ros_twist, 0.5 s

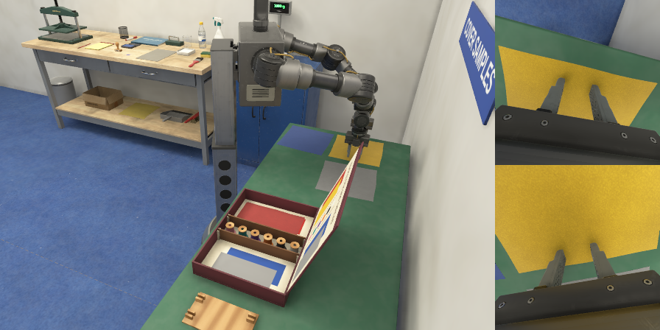R 532 -60 820, 0 0 -100, 92 -40 0, 42. L 608 113 820, 0 0 -100, 92 -40 0, 42. Base. Camera -42 -1530 1752, 2 83 -56, 100 -2 0

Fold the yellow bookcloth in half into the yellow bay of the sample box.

right_twist: {linear: {x: -0.001, y: 0.000, z: -0.008}, angular: {x: 0.00, y: 0.00, z: 0.00}}
right_gripper: {position: 0.042}
left_twist: {linear: {x: 0.001, y: 0.000, z: -0.008}, angular: {x: 0.00, y: 0.00, z: 0.00}}
left_gripper: {position: 0.042}
cmd_vel: {linear: {x: 0.000, y: 0.000}, angular: {z: 0.000}}
